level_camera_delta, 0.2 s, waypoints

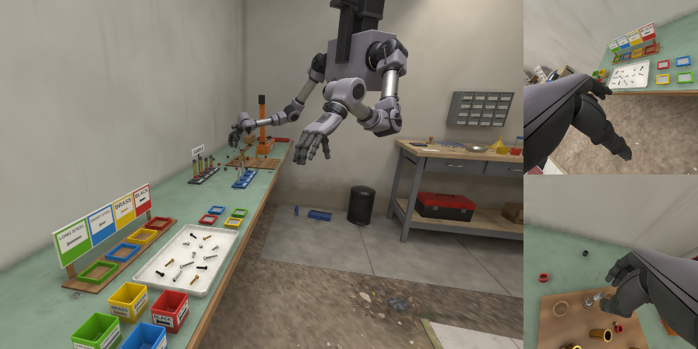R -190 352 1724, 0 100 0, -63 0 77, 32, tips 15 23 124, 23 71 125, 5 70 125, -11 40 66, -27 38 59. L 161 181 739, 0 100 0, 88 0 47, 96, tips 15 12 123, 26 -105 124, 5 -106 125, -16 -106 122, -40 -102 103. Base. Camera 464, 1 31 95, 100 -2 0

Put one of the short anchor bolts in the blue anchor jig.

R502513500500502500495t500503501i500498501m500496500r500500500l500501499 L500500500 B500500500
